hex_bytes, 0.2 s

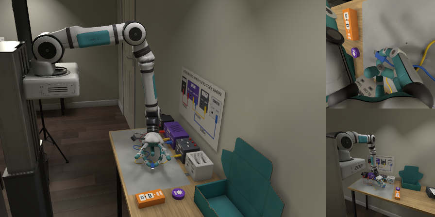R -19 700 1022, 4 76 -64, 55 52 65, 90, tips 0 -124 124, 11 -8 146, -12 -17 93, -11 10 146, -112 -36 129. Base. Camera 745, 2 37 93, 100 -5 0

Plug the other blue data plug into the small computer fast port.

800800800800800800863800800800800800800800800800800800800800800800800800800
